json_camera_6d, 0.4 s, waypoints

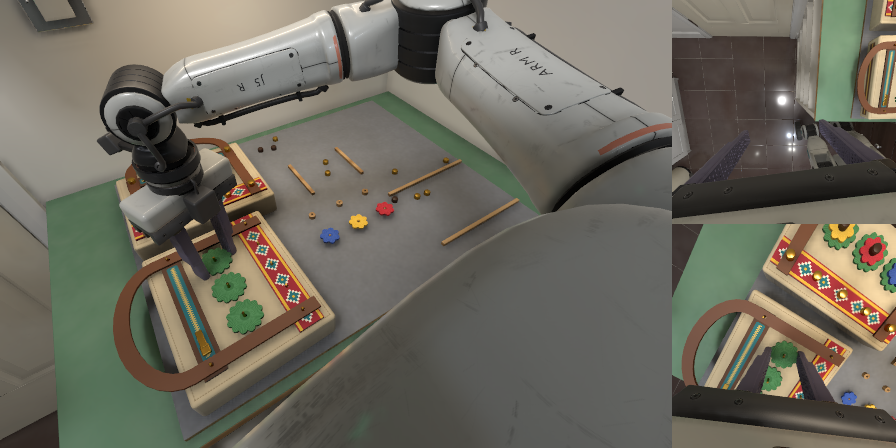R -192 55 511, 0 66 75, 54 -63 56, 46. L -430 195 151, 0 67 75, 75 -49 44, 128. Base. Head -41 48. Camera 489, 0 -67 -75
{"right": {"position": [-0.192, 0.055, 0.511], "rotation": [-0.839, -0.411, 0.358, 0.545, -0.628, 0.556], "gripper": 0.046}, "left": {"position": [-0.430, 0.195, 0.151], "rotation": [-0.662, -0.559, 0.499, 0.749, -0.494, 0.441], "gripper": 0.128}, "base": [0.000, 0.000, 0.000], "head": [-0.724, 0.842]}

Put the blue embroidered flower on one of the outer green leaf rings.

{"right": {"position": [-0.192, 0.054, 0.511], "rotation": [-0.839, -0.411, 0.357, 0.544, -0.628, 0.555], "gripper": 0.060}, "left": {"position": [-0.430, 0.195, 0.151], "rotation": [-0.662, -0.559, 0.499, 0.749, -0.494, 0.441], "gripper": 0.128}, "base": [0.000, 0.000, 0.000], "head": [-0.722, 0.841]}
